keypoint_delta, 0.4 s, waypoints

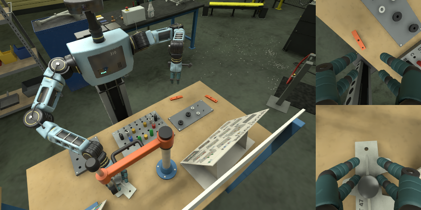R -225 824 236, 44 82 -37, -65 0 -76, 30, tips 19 -23 131, 19 23 131, -19 23 131, -19 -24 131. L 80 646 794, 0 100 0, -20 0 -98, 40, tips 19 28 131, 19 -28 131, -19 -28 131, -19 28 131. Base. Camera 862, -4 74 67, 100 5 0

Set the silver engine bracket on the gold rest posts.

R501484507500502495467505488t500492500i500507500m500506499r500494499 L500500500t500501500i500499500m500500500r500500500 B500500500
